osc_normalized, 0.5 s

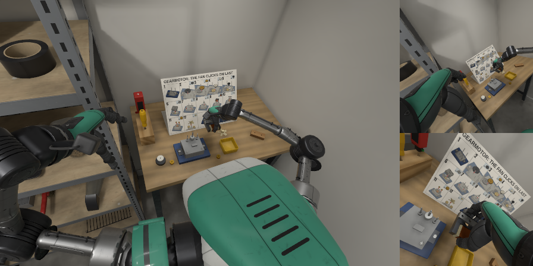R 556 -104 150, -1 0 -100, 99 13 -1, 58, tips 15 11 125, 21 84 126, 4 84 126, -13 84 122, -28 80 109. L 278 254 457, 14 -37 -92, -96 17 -22, 96, tips 15 12 123, 21 -106 124, 4 -106 125, -13 -107 122, -28 -104 102. Base. Camera -25 159 850, 59 -21 -77, -21 -97 11

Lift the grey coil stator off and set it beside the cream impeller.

[0.210, -0.701, -0.004, -0.015, 0.004, -0.005, 0.09, 0.001, 0.013, -0.004, 0.002, -0.003, -0.001, -0.005, -0.003, 0.000, -0.002, 0.007, 0.001, 0.000, 0.000, 0.000, 0.000, 0.000, 0.000, 0.000, 0.000, 0.000, -1.00, 0.000, 0.000, 0.000, 0.000, 0.000, 0.000, 0.000, 0.000, 0.000, 0.000, 0.000, 0.000, 0.000, 0.000, 0.000, 0.000, 0.000, 0.000]
